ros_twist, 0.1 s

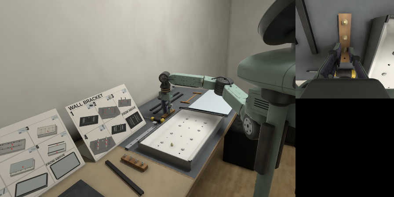R 821 123 35, 0 0 -100, -86 -51 0, 21. Base. Camera -188 630 548, 88 -33 -34, -38 -92 -9

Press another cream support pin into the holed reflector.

twist: {linear: {x: -0.001, y: 0.001, z: -0.015}, angular: {x: 0.00, y: 0.00, z: 0.00}}
gripper: {position: 0.021}
cmd_vel: {linear: {x: 0.000, y: 0.000}, angular: {z: 0.00}}
